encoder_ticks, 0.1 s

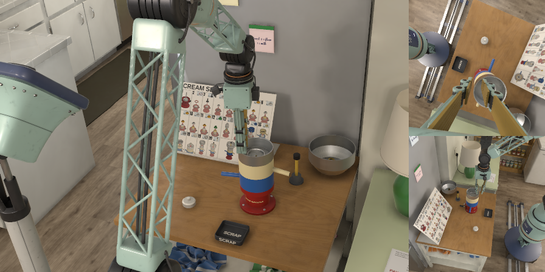R joints 28 19 112 0 48 -104, 595 -298 1038, 1 0 -100, 97 -24 1, 30. Torso joints 24. Base. Camera -825 -172 1992, 84 0 -54, -6 -100 -8
2364,2263,3326,2049,2599,869,30,24,0,0,2048

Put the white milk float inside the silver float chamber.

2298,2265,3334,2050,2592,932,30,24,0,0,2048
